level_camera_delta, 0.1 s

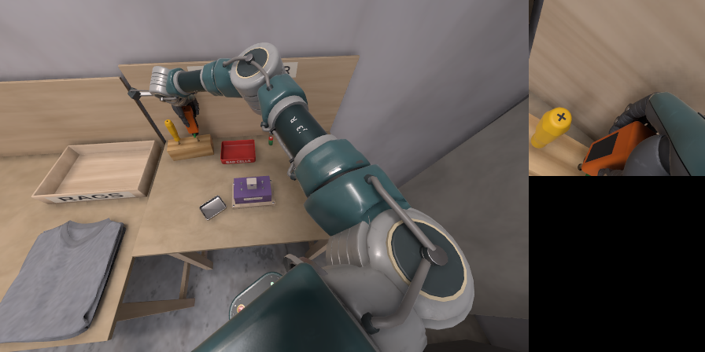R -310 466 584, 1 100 -1, -18 1 98, 36, tips 14 19 124, 21 70 125, 3 70 126, -13 70 122, -28 66 109. Base. Head -35 56. Camera 655, 0 83 55, 100 0 0

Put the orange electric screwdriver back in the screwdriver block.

R500510500500500500485t503543483i499477492m501486495r501493498l500500500 B500500500 E501500
